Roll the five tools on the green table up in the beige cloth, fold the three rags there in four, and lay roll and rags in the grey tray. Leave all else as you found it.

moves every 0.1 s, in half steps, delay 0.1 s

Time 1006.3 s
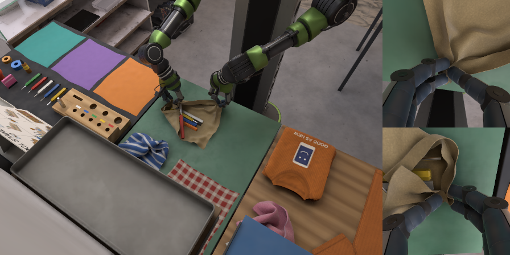C557 R473729428498600501413498549006t500487645i512509647m488511646e504639501 L523726422504600498413504549000t500510644i512496646m488497646e609638450

Rt500503501i500495500m500495500
Rt500504501i500495500m500495500
Rt500498500i500494499m500495500
Rt500498500m500494500
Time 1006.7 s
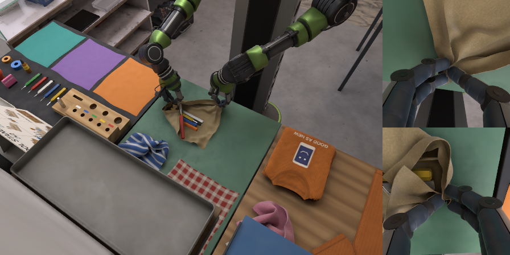C557 R473729428498600501413498549000t500490646i512505648m488508647e504639501 L523726422504600498413504549000t500510644i512496646m488497646e609638450

Ri500495499m500493499
Rt500503499i500497498m500497498
Rt500509497i500493496m500494496
R502504507t500514494i500489494m500490494 L502498501
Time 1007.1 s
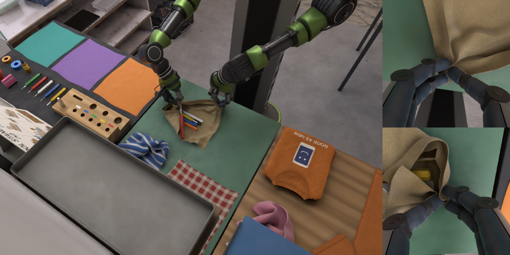C557 R473729429498600501413498549000t500489645i512503647m488505647e504639501 L523726422504600498413504549000t500510644i512496646m488497646e609638450

R500500513t500515494i500488494m500489494 L505498504
R498496519 L507496508
R500492523 L508494509
R502490527 L509490512
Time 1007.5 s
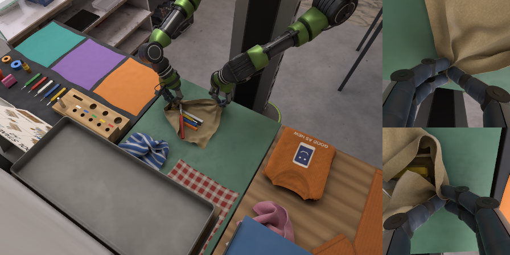C557 R473729431498600501413498549000t500491644i512502646m488504646e505639503 L524725423504600498413504549000t500510644i512496646m488497646e610638450

R504492531 L512488514
R506494535 L514488518
R510496543 L517486520
R512496544 L517482523
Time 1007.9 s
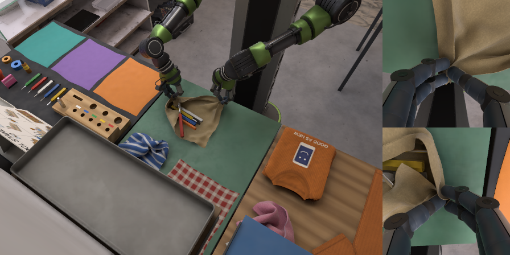C557 R474728436498600501413498549000t500491644i512502646m488504646e509638507 L526723426504600498413504549000t500510644i512496646m488497646e613637451

R512496547 L521480526
R512496544 L521480526
R515496544 L519478522
R511496536 L515476519
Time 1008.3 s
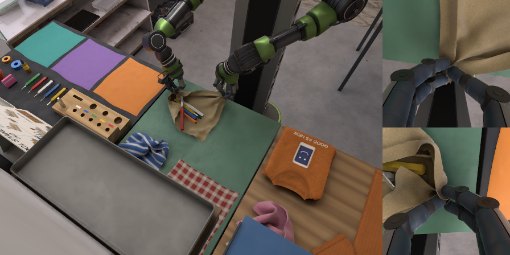C557 R476727444498600501413498549000t500491644i512502646m488504646e514637512 L529720430504600498413504549000t500510644i512496646m488497646e619636453

R510496530 L512474514
R504494521 L508474509
R502492514 L505474504
R501488508 L502472501
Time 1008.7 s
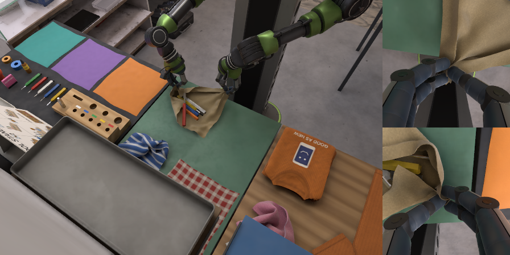C557 R477726448498600501413498549000t500491644i512502646m488504646e517636514 L531715431503600498413504549000t500510644i512496646m488497646e622635454

R501484506 L503472500
R502480507 L503470500
R500476507 L503468500
R500474507 L502464501
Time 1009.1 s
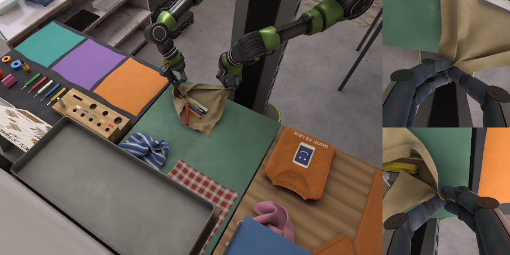C557 R477723449498600501413498549000t500491644i512502646m488504646e519636515 L531710431503600498413504549000t500510644i512496646m488497646e623635454

R499470504 L502462501
R500468503 L502460501
R500466503 L501460498
R500464503 L501460498
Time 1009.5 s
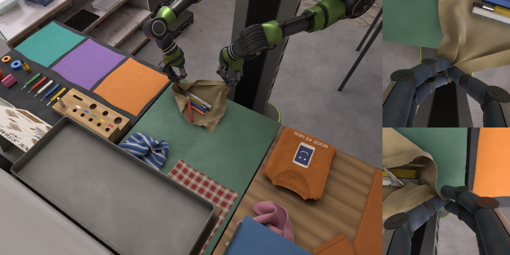C557 R477718450498600501413498549000t500491644i512502646m488504646e520635517 L531704431503600498413504549000t500510644i512496646m488497646e624635455

R500462503 L500458500
R499470502 L502466501
R499482502
L502492501
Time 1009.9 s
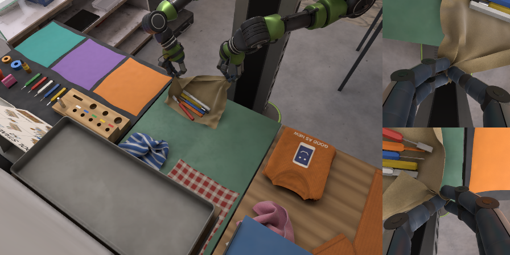C557 R477712450498600501413498549000t500491644i512502646m488504646e521635518 L531698431503600498413504549000t500510644i512496646m488497646e625635455

hold
hold
hold
hold
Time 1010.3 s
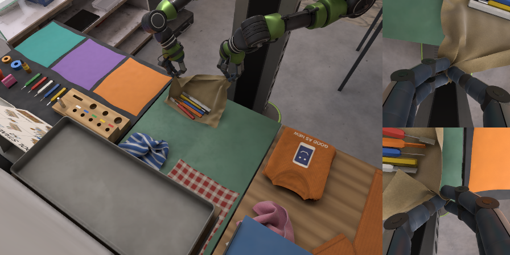C557 R477712450498600501413498549000t500491644i512502646m488504646e521635518 L531698431504600498413504549000t500510644i512496646m488497646e625635455

R502500501
hold
hold
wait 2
R496488495 L496490495
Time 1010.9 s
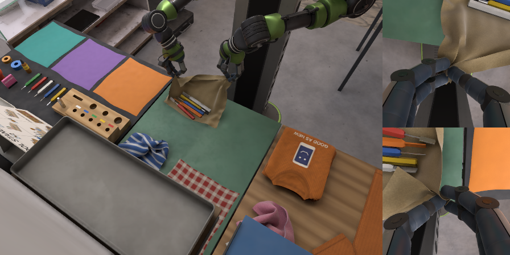C557 R477712450498600501413498549000t500491644i512502646m488504646e521635518 L531698431504600498413504549000t500510644i512496646m488497646e625635455

R494474491 L494482488
R491464486 L492476484
R491464486 L492474484
R491464486 L490474483
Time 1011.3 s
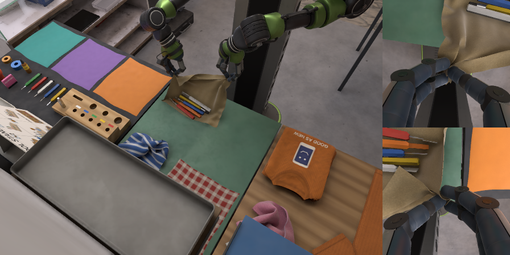C557 R476707448498600501413498549000t500491644i512502646m488504646e520635517 L530694429504600498413504549000t500510644i512496646m488497646e623635455

R492466487 L490474483
R492466487 L490474483
R494466485 L492472484
R492466484 L490472483
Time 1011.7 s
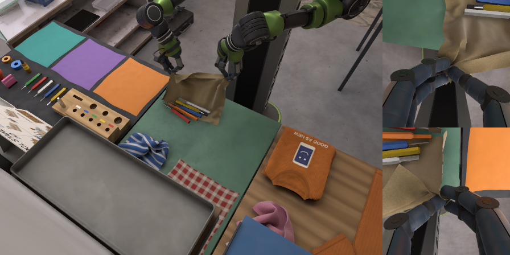C557 R474702446498600501413498549000t500491644i512502646m488504646e519636516 L528690426503600498413504549000t500510644i512496646m488497646e620636455

R492466484 L490472483
R491468486 L490472483
R492468487 L490472483
R492470487 L490470483
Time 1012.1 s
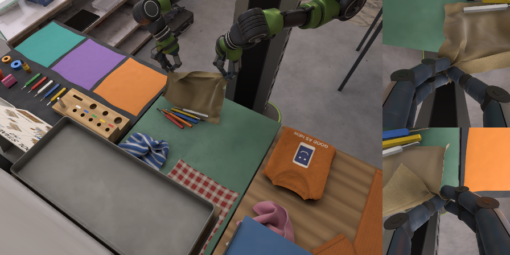C557 R473696443498600501413498549000t500491644i512502646m488504646e517636514 L526685423503600498413504549000t500510644i512496646m488497646e616637454

R492470487 L490472483
R491470486 L490470483
R491472486 L490470483
R492472484 L490470483
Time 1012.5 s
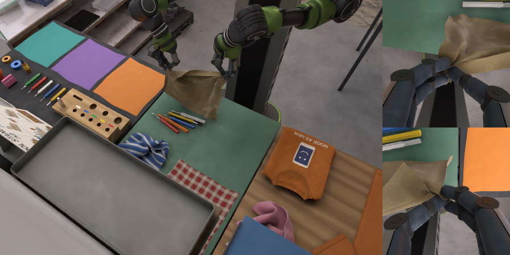C557 R471691440498600501413498549000t500491644i512502646m488504646e515637512 L525680419503600498413504549000t500510644i512496646m488497646e613637452

R492474487 L490472483
R494480491 L494480488
hold
hold
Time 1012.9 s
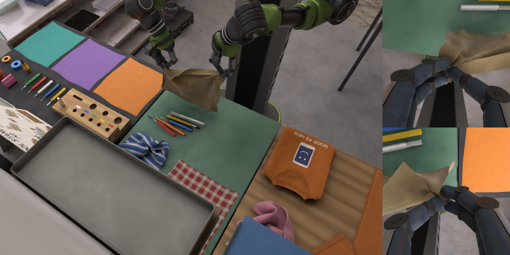C557 R470687438498600501413498549000t500491644i512502646m488504646e513637510 L523676417503600498413504549000t500510644i512496646m488497646e610638451

L502498501
hold
hold
hold
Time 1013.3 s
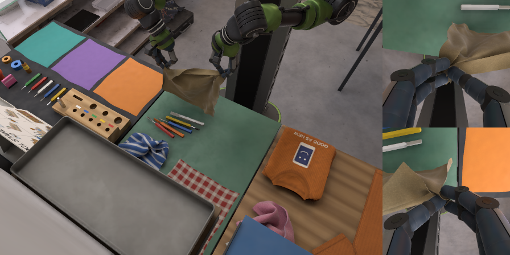C557 R470687438498600501413498549000t500491644i512502646m488504646e513637510 L523676417504600498413504549000t500510644i512496646m488497646e610638451

hold
hold
hold
hold
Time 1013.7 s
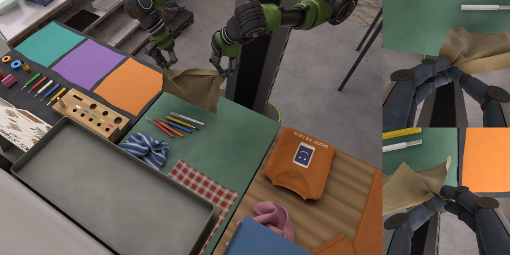C557 R470687438498600501413498549000t500491644i512502646m488504646e513637510 L523676417504600498413504549000t500510644i512496646m488497646e610638451

hold
hold
hold
hold
